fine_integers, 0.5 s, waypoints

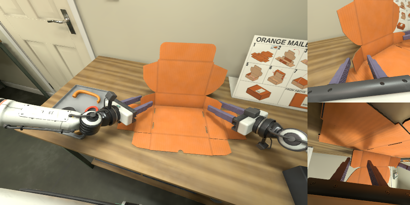R 549 -212 856, 72 58 -38, -59 80 10, 58. L 531 113 856, 78 -49 -38, -49 -86 10, 58. Base. Head 9 49. Camera 147 12 1297, 65 10 -75, 15 -99 0
54932,-21235,85561,-5591,19132,5152,5813,53133,11259,85585,22886,-5283,14815,5807,0,0,0,1488,8507

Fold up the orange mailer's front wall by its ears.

52803,-25686,88321,-7994,19812,5811,5813,51494,15659,89062,21888,-7650,14179,5807,-7,-5,-1,1475,8498
